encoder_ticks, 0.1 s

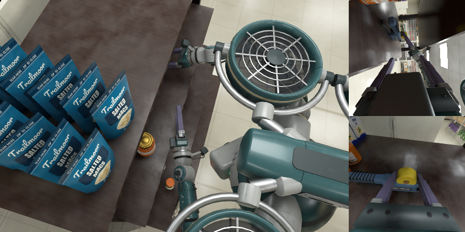R joints 44 79 -64 93 -142 16 48, 484 -398 369, 87 2 -50, 2 -100 0, 55. L joints 35 14 -72 89 -9 2 136, 346 -178 381, 36 -93 0, 0 0 100, 72. Torso joints 661. Camera 291 200 1268, 7 -38 -92, -96 -28 5
2552,2943,1324,3110,427,2235,2595,55,2449,2204,1224,3064,1950,2067,3598,72,661

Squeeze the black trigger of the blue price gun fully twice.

2552,2943,1323,3110,428,2235,2594,42,2448,2204,1224,3064,1950,2068,3598,72,661
